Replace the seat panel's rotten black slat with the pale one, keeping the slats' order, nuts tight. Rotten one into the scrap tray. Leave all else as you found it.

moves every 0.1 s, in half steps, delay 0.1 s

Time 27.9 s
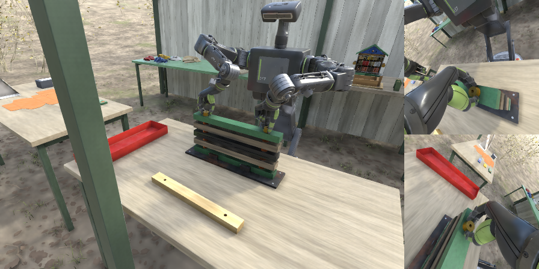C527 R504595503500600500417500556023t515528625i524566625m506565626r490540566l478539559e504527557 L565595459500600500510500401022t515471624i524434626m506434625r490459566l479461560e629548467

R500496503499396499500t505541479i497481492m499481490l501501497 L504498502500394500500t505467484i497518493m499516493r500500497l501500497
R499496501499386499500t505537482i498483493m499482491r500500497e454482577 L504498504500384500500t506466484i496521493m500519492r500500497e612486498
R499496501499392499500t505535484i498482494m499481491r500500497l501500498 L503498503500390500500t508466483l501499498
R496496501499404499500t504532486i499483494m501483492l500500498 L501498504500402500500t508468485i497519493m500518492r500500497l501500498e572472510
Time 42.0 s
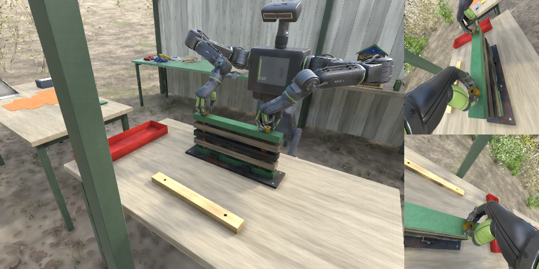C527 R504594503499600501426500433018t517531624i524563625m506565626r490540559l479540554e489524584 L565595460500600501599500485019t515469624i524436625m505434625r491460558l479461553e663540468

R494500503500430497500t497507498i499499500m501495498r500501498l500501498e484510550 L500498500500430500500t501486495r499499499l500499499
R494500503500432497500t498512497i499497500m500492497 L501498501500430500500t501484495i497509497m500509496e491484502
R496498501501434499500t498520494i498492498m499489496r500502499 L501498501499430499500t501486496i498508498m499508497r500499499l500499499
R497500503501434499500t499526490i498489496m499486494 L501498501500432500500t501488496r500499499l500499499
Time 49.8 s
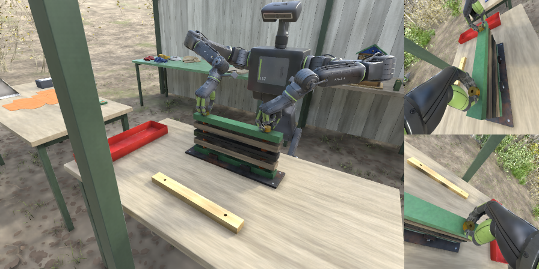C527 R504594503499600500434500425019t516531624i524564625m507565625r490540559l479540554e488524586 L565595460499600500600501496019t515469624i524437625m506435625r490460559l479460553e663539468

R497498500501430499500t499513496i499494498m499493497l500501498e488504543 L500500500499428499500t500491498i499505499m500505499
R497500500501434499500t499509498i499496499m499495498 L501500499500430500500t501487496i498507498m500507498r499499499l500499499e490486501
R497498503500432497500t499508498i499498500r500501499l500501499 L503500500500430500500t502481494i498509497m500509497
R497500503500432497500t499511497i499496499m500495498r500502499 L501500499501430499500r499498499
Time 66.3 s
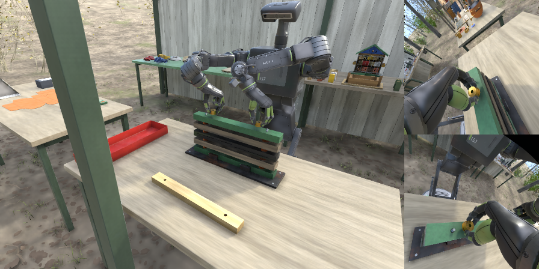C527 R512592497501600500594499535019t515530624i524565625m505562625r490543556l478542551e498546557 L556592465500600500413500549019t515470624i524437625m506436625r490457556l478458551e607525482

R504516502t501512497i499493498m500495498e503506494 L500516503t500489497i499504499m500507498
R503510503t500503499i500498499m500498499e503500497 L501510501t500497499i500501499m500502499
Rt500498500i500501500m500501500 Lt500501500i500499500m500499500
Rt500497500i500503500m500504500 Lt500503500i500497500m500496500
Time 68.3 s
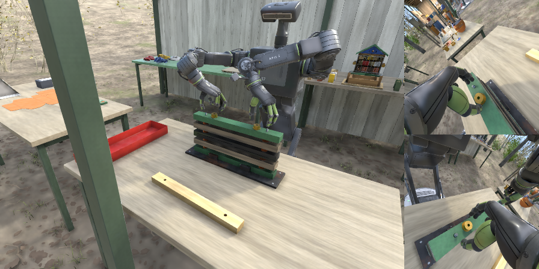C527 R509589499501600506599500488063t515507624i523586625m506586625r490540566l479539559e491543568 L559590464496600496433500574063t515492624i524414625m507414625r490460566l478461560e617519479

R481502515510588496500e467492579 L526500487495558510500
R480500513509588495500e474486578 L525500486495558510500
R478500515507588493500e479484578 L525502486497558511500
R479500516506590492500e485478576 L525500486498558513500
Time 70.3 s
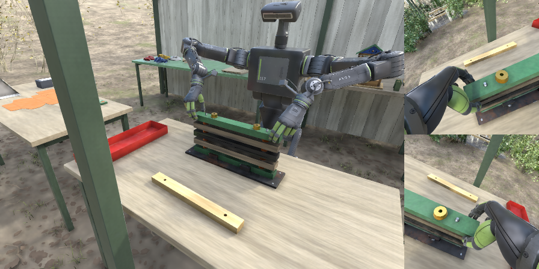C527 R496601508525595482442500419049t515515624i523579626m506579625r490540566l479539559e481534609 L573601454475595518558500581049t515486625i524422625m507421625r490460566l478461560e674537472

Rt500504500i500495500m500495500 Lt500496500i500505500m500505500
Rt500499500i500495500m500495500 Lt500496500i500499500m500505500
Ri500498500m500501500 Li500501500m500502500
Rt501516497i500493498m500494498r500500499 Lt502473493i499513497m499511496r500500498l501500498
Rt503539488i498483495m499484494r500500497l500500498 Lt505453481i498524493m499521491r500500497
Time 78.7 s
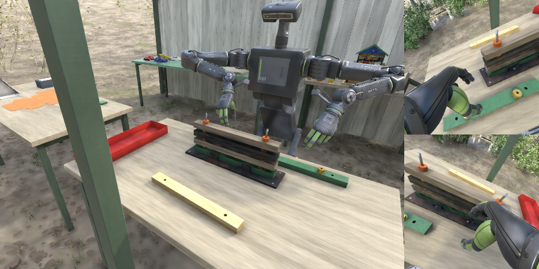C527 R533612518525595482442500419064t515507624i524586625m506586625r490540566l478539560e480550594 L609612464475595517558500581063t515492624i524414625m507414626r490460566l479461559e710554496

R413454544501502499500e499476623 L413452544500502500500
R415458532e507486599 L415456532
R422468504 L421468502
R426476473 L425478471
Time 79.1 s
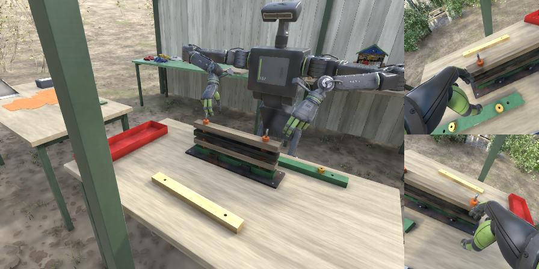C527 R514602526525595482441500419064t515507624i524586625m506586625r490540566l478539560e480544619 L590602472475595517559500581063t515492624i524414625m507414626r490460566l479461559e696551482

R432488443 L432488440
R440496425 L440496425
R455504433e497488443 L453504434
R470510452 L468510453
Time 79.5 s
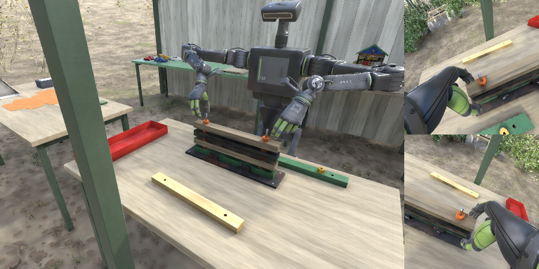C527 R499601513525595482441501419064t515507624i524586625m506586625r490540566l478539560e480543616 L575601459476595518559500581063t515492624i524414625m507414626r490460566l479461559e681550473

R485526478499500501500 L487526477
R496542496t500506500i500495500m500495500 L497542494t500494500i500505500m500505500
R500544503 L501544501
R500534500t500506500i500495500m500495500 L501534501i500505500m500505500
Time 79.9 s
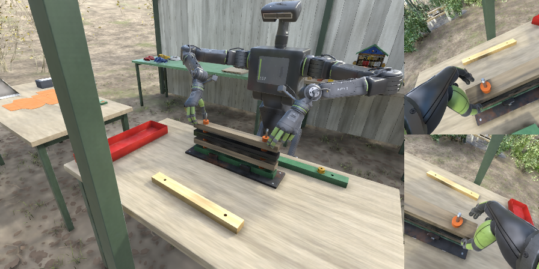C527 R496608508525595482441500419059t515510624i524584625m506584625r490540566l478539560e479544609 L572608454475595518559500581058t515490624i524417625m507416626r490460566l479461559e676552470

R500520500t500505500i500495500m500495500 L501520501t500496500i500505500m500505500
Ri500495500m500495500 Lt500496500i500505500m500505500
Rt500504500i500495500m500495500 L501498501t500496500i500505500m500506500
Rt500499500i500495500m500495500 Lt500496500i500505500m500506500
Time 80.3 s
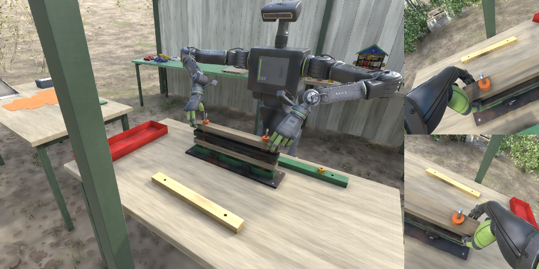C527 R496612508525595482441500419047t515515624i524577625m506578625r490540566l478539560e479546608 L572612454475595518559500581046t515484624i524423625m507422626r490460566l479461559e675554470

Ri500495500m500495500 Lt500496500i500505500m500506500
R501498501i500495500m500495500 Lt500501500i500505500m500503500
Ri500495500m500495500 Lt501479496i499509498m499510497r500500499l500500499
Ri500494500m501500500 Lt504457485i498519495m499519492r500500497l500500498
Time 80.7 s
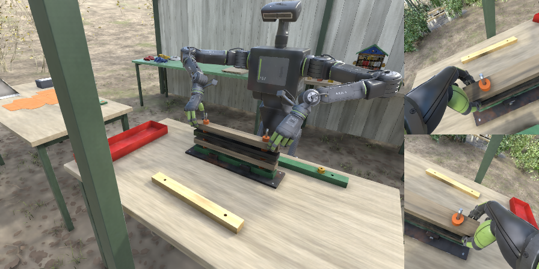C527 R496612508525595482441500419044t515514624i524572626m506572626r490540566l478539560e479546608 L572612454475595518559500581042t515484624i524427626m507427626r490460566l479461559e675554470

Rt501523497i499491498m500491497r500500499l501500499 Lt507443472i497527490m499527487l501500497
Rt504545486i498481494m499481492r500500497l501500497 Lr500500497
Rt507558473i497472489m499473487 Lt507444471i496530489m498529486r500500497l501499497
Rt507556473i497472489r500500497l501500497
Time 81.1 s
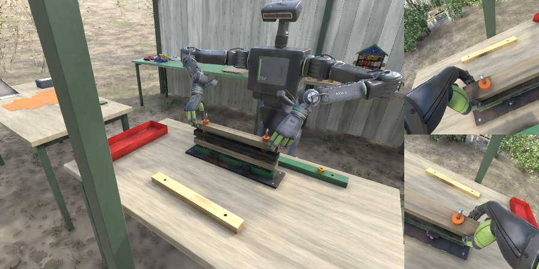C527 R496612508525595482441500419039t515517624i524570626m506571625r490540564l479539558e479546608 L572612454475595518559500581038t516481624i525428625m508428625r490460562l479461556e675554470

Rt507557472i495469488m498470486r500500497l501501497 Lr500500497l500500498
Lr500500497l500500498
R501492501i497468487r500500497l500500498 L503494500
R496486504t509557471r500501497l500500498 L503486500e497486497
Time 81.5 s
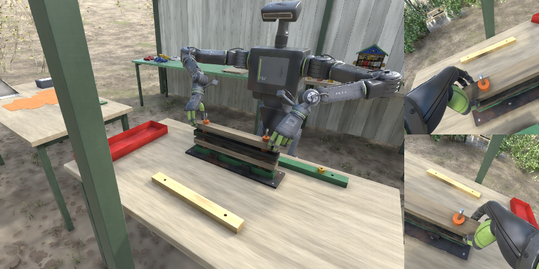C527 R497611508525595482442500419038t513517624i515570625m503570625r490540561l479540555e479546608 L572612454475595518560500580038t513481624i522428625m498428625r490460559l479460553e675554470

R494468505 L501468501m507529486r500499498l500499499
R496448504e503474506 L501446501
R497434503t508557471r500501498l500501498 L503432500
R498428504 L504426499t508444470r499499499l500499499
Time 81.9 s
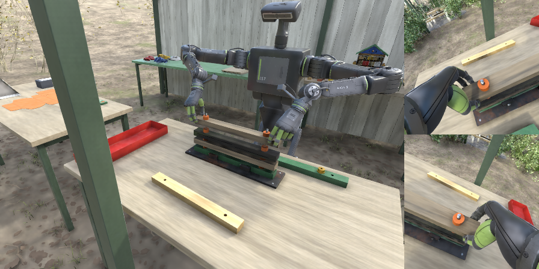C527 R496604508525595482442500419038t514517624i517570625m504570625r490541558l479540553e479544609 L571604454475595518560500580038t513481624i522428625m498428625r490459557l479459552e675551470

R498428504 L504428499
R500434503r499501499l500501499 L504434499
R507448505 L511448501t508444471m507530486r500498499
R518466508 L522464504
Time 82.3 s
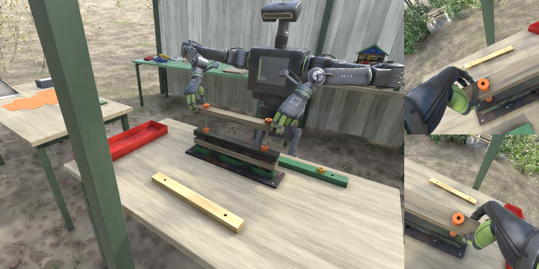C527 R496590508525595482442500419038t514517624i517570625m504570625r490542556l478541551e480539611 L572591454475595518560500580038t513481624i522428625m498428625r490458556l478459551e676546471

R535480511t507556471r500501499e503484497 L541480509
R555492515e503484494 L559492514
R576498520 L578498518
R591500525 L595500524
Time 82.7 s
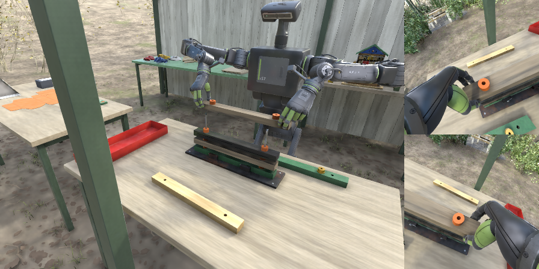C527 R506588511525595482442500419038t513517624i517570625m504570625r490543556l478542551e481536611 L581588456475595518559500581038t514481624i522428625m502428625r490457556l478458551e683546474

R597504523 L601504522t506444471
R596512516 L600512514
R588526504t506556472 L592526503
R581540491500502500500e511500414 L584540491
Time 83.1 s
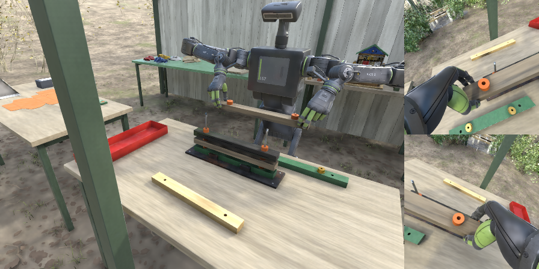C527 R527590514525595482442500419038t513517624i517570625m504570625r490543556l478542551e481534604 L602590460475595518559501581038t514481624i523428625m502428625r490457556l478458551e702550487

R576556479e517512400 L577554478
R571564471e523528395 L572562469500500500500
R569570466e532542392 L571568465
R568570465e537548398 L570568464
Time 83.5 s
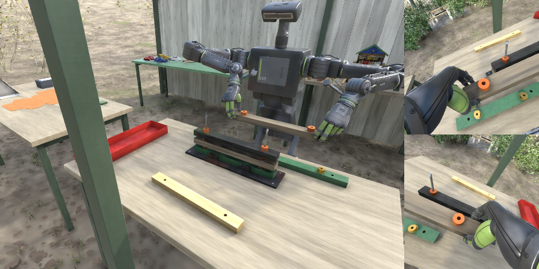C527 R543603509525595482441500419038t513517624i517570625m504571625r490543556l478542551e485537584 L619603454475595518559500581038t514481624i522428625m502428625r490457556l478458551e713553500

R567572466e545556404 L568570465t505444471i498530489
R565570468e551558413 L567566466
R564560472e549550426 L564556472
R560546480t505556472i503467487m501471486e548542440 L560544480e506504516
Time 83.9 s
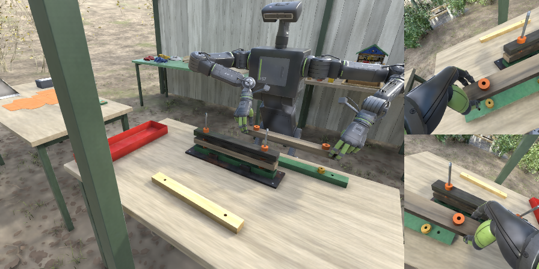C527 R557619500525595483441501419038t513517624i517570625m504570625r490543556l478542551e494548563 L633619446475595518559500581038t514481624i524428625m502428625r490457556l478458551e716554505

R553536490e545536451 L551534488
R541534498e534536466 L538532497
R525534501i499471488m495470485e522528480 L521532502
R513542502 L507538505
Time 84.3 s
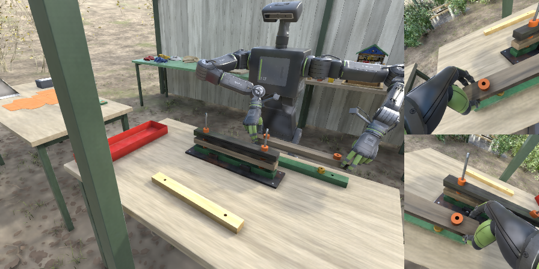C527 R567627498524595482440501420038t515517624i523569625m511570625r490543556l478542551e502557553 L644628443475595518558500581038t514481624i524428625m502428625r490457556l478458551e717555507

R504540502t503557471i497472489 L498536504
R500528503i494474491m498470486 L497526503
R500516503 L497516503
R500512503i495473490m499471486 L498510504
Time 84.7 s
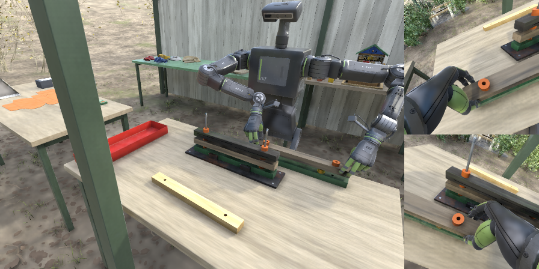C527 R568635497525595482440501420038t512517624i525570626m505571625r490543556l478542551e505563551 L644635443475595518558500581038t514481624i524428625m502428625r490457556l478458551e716555505

R498510504t502532491i499485496m501484494 L501508504t500468491i497516496m503517495
Rt501500500i501499500m500499500 Lt500499500i500501500m500501500
Rt500498500i500502500m498502500 L498500504t500502500i500498500m499498500
Rt500496500i500504500m499504500 Lt500504500i501496500m498496500
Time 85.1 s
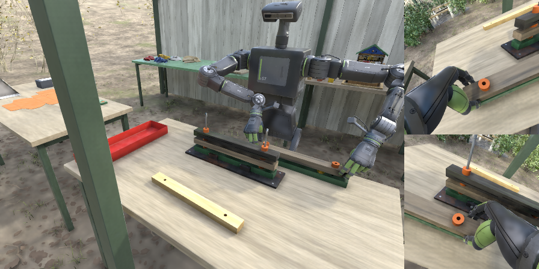C527 R568637498525595482441500420041t513515624i525571626m506572626r490543556l478542551e505565552 L644637443475595518558500581041t514483625i524427625m502427626r490457556l478458551e715555504

Rt500492499i500509499m499510499r500499502l500499501 Lt500510499i500490500m500490500r500501502l500501501
R500498503t501487499i499517499m499517499r500498506l501498505 Lt501515499i500483500m503483500r500502505l501503503
Rt502492500i499512500m500511500r500498506l500499504 Lt501509500i500489500m504489500r500501504l501502505
Rt502498500i499506500m500504500r500497504l501498504 Lt501502500i500497499m504497499r500502506
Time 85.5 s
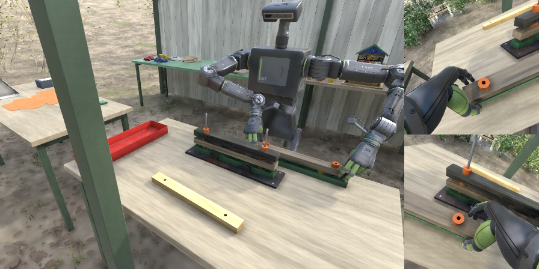C527 R568637498525595483441500419064t513505624i525584625m506585625r490541559l478540553e505565552 L645637443475595518559500581066t514495624i524413626m503413626r490458559l478461553e715555503

Rt501503500r500500504l500499504 Lt500497501i500502500r500501505l500500502
Ri499499500m500499500l501499504 Lt500497500i500502500m501502500r500501504l500500502
Rt500502500r500501503l500501503 Lt500498500
Rr500500502l501500502 Lr500500502l500500502
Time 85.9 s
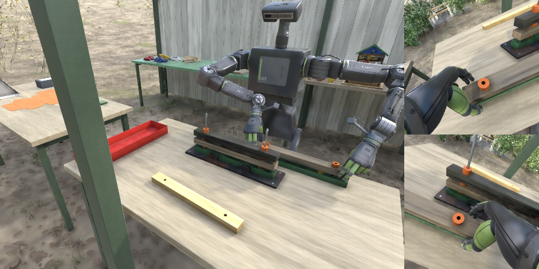C527 R568637498525595483441500419065t515506624i524586625m506586625r490540564l479539558e505565552 L644637443475595518559500581064t515493624i524414625m506414625r490459565l478461557e715555503

Rl500500501
R500490503 L500488503l501500502
R500476503e502482496 L500476503
R497458503e496468498 L497458503
R494440505e490460504 L494438505
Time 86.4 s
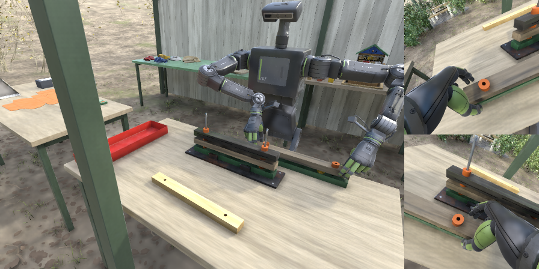C527 R568635498525595482441500419064t515507624i524586625m506586625r490540566l478539560e505563551 L644635443475595518559500581063t515492624i524414625m506414625r490459566l479461559e716555504

R482436513e482456513 L481434512
R465450524e468460530 L465450524
R442466534e452470552 L442466537
R422476545e443472574 L423474546
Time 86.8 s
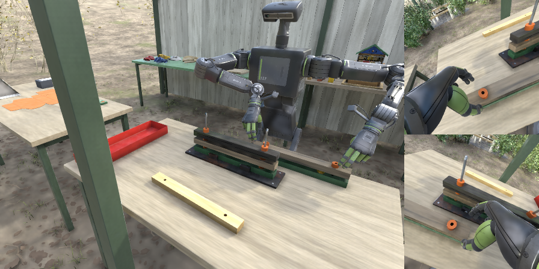C527 R564623500524595482441500419064t515507624i524586625m506586625r490540566l478539560e500554555 L641623445475595518559500581063t515492624i524414625m506414625r490459566l479461559e718554508

R411480551e439472591 L411478551
R410482553e444478602 L410480553
R410482553e451480612 L411480554
R413480553e458476620 L413478553
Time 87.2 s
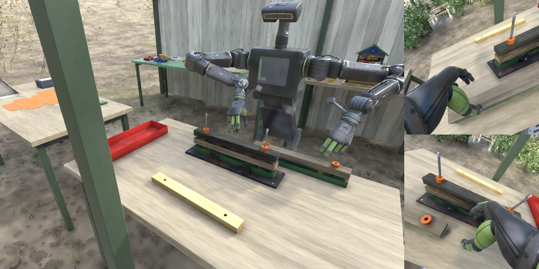C527 R546619511525595482441500419064t515507624i524586625m506586625r490540566l478539560e486548575 L622619456475595518559500581063t515492624i524414625m506414625r490459566l479461559e714554502

R411480554e469478626 L410478553
R410480553e481482628 L410480553
R410484547e493486620 L413482544
R411484536 L414480533
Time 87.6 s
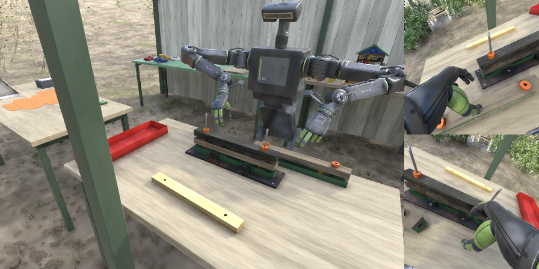C527 R527614522525595482441500419064t515507624i524586625m506586625r490540566l478539560e480544603 L603615467475595518559500581063t515492624i524414625m506414625r490459566l479461559e704553489

R416484509 L416484509
R425490477 L425492477
R432494449501500501500e498500480 L432494449
R441496429 L439496431
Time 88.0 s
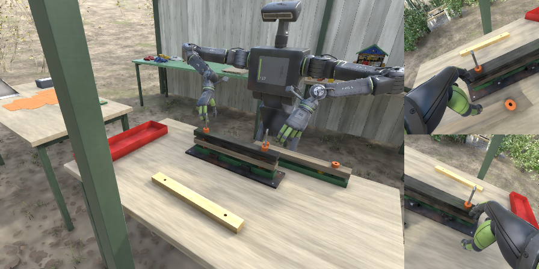C527 R509612524525595482441500419064t515507624i524586625m506586625r490540566l478539560e480542618 L584612469475595518559500581063t515492624i524414625m506414625r490459566l479461559e687553476

R455500433 L452500433
R468506450 L467506449
R481520474 L483520472e475500488
R492538491 L493538490
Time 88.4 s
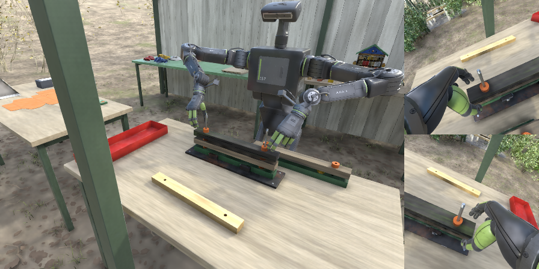C527 R497613510525595483441501419064t515507624i524586625m506586625r490540566l478539560e480542608 L573613455475595519559499581063t515492624i524414625m506414625r490459566l479461559e676552471

R499546499t500507501i500495500m500495500 L499544499t500495500i500505500m500505500
R500538500 L501538501
R500524500t500506500i500495500m500495500 L503524500t500495500i500505500m500505500
R501510501t500504500i500495500m500495500 L503510500t500495500i500505500m500505500
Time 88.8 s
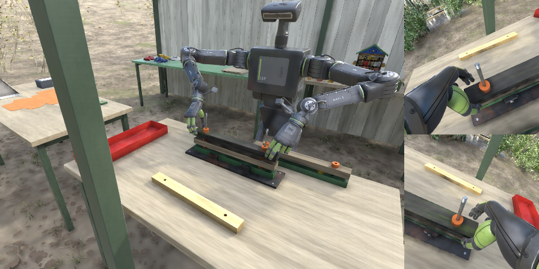C527 R496621508525595482441500419055t515512625i524582625m506582625r490540566l478539560e479547605 L572621454475595518559500581057t515489624i524418625m506417625r490459566l479461559e673555470

Rt500503500i500495500m500495500 Lt500496500i500505500m500505500
Rt500499500i500495500m500495500 Lt500496500i500505500m500505500
Ri500495500m500495500 Lt500496500i500505500m500505500
Ri500495500m500495500 Lt500496500i500505500m500505500
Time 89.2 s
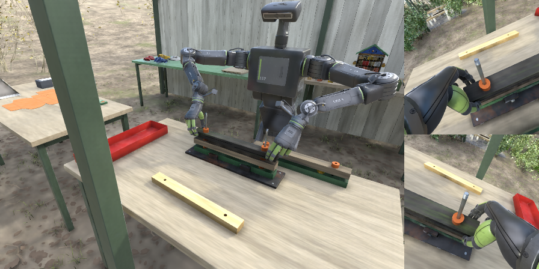C527 R496623508525595482441500419047t515515625i524577625m506576625r490540566l478539560e479548605 L572623454475595518559500581046t515485624i524423625m506423625r490459566l479461559e673556470

Ri500495500m500495500 Lt500501500i500505500m500505500
Ri500495500m500495500 Lt501490498i499505499m500505498r500500499
Ri500495500m501500500 Lt503466491i498515497m500514495r500500497l500499498
Rt500502500i500499500m500499500 Lt506447477i497524492m499523490l500500497
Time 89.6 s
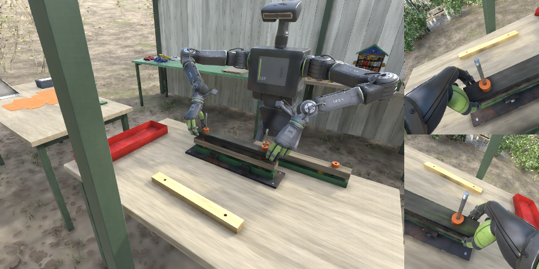C527 R496623508524595482441500419043t515513624i524571626m506571625r490540566l478539560e479548605 L572623453475595518559500581042t515485624i524428625m506428626r490459566l479461559e673556470

Rt502524496i499490497m500490496r500500499l501500499 Lt507444473i497528490m499526488r500500497
Rt504545485i498479493m499479491r500500497l501500497 Lt507444471i497531489m499529487r500500497l501500498
Rt507557473i497471488m499472486 Lr500500497l501499498
Rm499473487r500500497l501500497 Lr500500497l501499498
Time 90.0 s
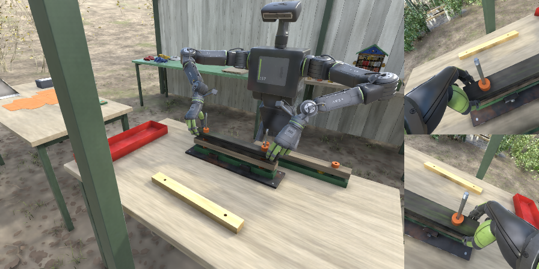C527 R496623508525595482441500419039t515516624i524570625m506570625r490540565l479539559e479548605 L572623454475595518559500581038t515481624i524428625m505427625r490460562l479461556e673556470

R501496501t507556473i495469488m500471487r500500497l501500497 Lr500500497l500500498
Rm499471486 L501500501
Rt505557472r500500497l500500498 L501500501t508444470r500499497l500500498
R501496501r500501497l500500498
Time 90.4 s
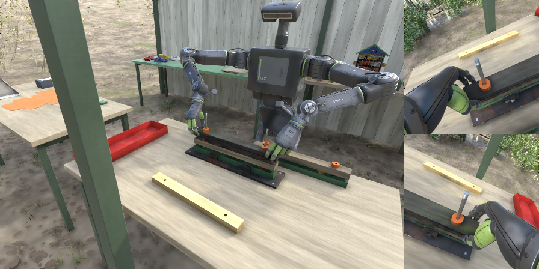C527 R496623508525595482441500419038t515517624i524569625m505570625r490540561l480539555e479548605 L572623454475595518559500581038t515481624i527428625m503428625r490460559l479460554e673556470

hold
Lr499499499l500499499
R501496501i496469487r500501498l500501499 L503498500
R501488501 L501490501
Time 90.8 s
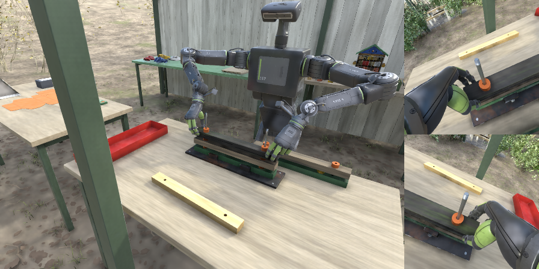C527 R496623508525595482441500419038t515517624i524569625m508570625r490541558l479539553e479548605 L572623453475595518559500581038t515481624i527428625m503428625r490458557l479459552e673556470

R501476501 L501478501i494531488r500499499l500499499
R500458503t508557472r499501499l500501499e503472503 L501456501
R500442503 L500440503e504472499
R500430503e504476504 L500430503e504466502
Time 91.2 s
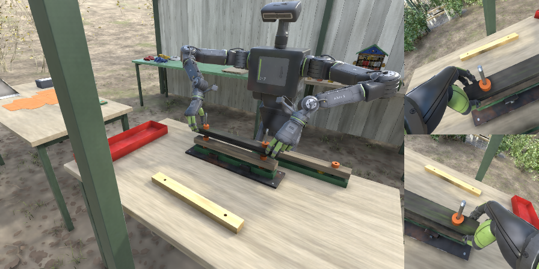C527 R496616508524595482441500419038t515516624i521569625m508569625r490542557l479540552e479545605 L572617453475595518558500581038t516482624i530429625m503428625r490457556l478458551e674554470

R501426501e504470516 L500426503
R503428503e507464510 L500426503
R501426501r500501499l500501500e507466510 L501426501i490531487
R501428501e505472512 L501426501
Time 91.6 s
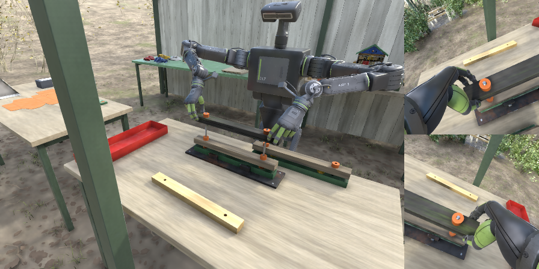C527 R496601508524595482441500419038t515516624i521569625m508570625r490542556l478541551e480538609 L572601453475595518558500581038t515482624i530429625m503429625r490457556l478458551e675548471

R503432503e505476509 L501432504
R500446508e504484513 L500448508i487532487m502527488
R499464517e504490516 L498464518
R496482534e501502534 L496480537
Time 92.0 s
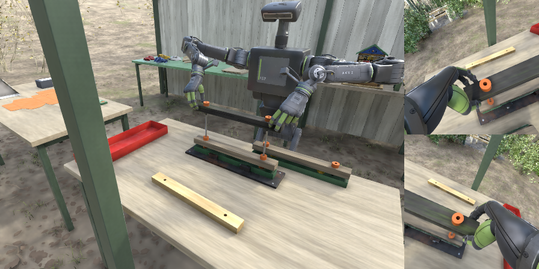C527 R496588509524595482441499419038t515516624i521569625m508569625r490543556l478542551e481533612 L572589454475595518558500581038t516482624i532430625m507429625r490457556l478458551e676543471

R493492552e502512550 L495492554t508443470i489532486m497525489
R490498575e505524574 L491500573
R487502593e511536593 L487502590t509442469
R483508603501500499500e518550603 L487504599
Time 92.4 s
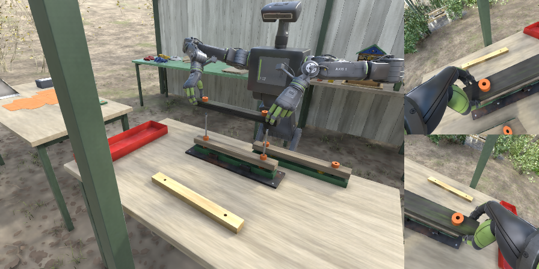C527 R494587522524595482441499419038t515516624i521569625m508569625r490543556l478542551e482535623 L570588467475595518559500581038t514482624i526429625m506429625r490457556l478458551e675541471

R481512601e527558600 L484510598i494532487m500527488
R475522591 L479522587
R468536578 L473536574
R462552565 L462552562t509443469i499529489m496525489
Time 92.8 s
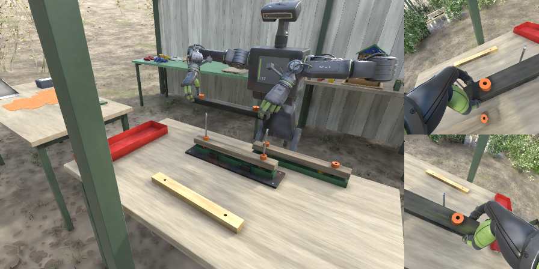C527 R490592543525595481441500419038t515516625i521569625m508569625r490543556l478542551e488547645 L566592488475595518559501581038t516482624i521429625m509429625r490457556l478458551e665540468

R455564555 L457566553e406524489
R451572550 L452574549
R450576549 L451576545m498526488
R450576549 L450578546
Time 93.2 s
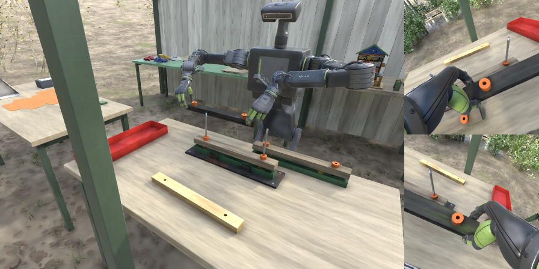C527 R479607554525595482441500419038t515516624i521569625m508569625r490543556l478542551e495556657 L555607500475595518559500580038t516482624i520429625m507429625r490457556l478458551e646546466

R451574547500500500500 L451576544e410556514
R453572546e504492504 L453574543e416554520
R455570546e499488499 L454572542t508443470m499527488e424558526
R465560545e500492500 L466560542e434550528
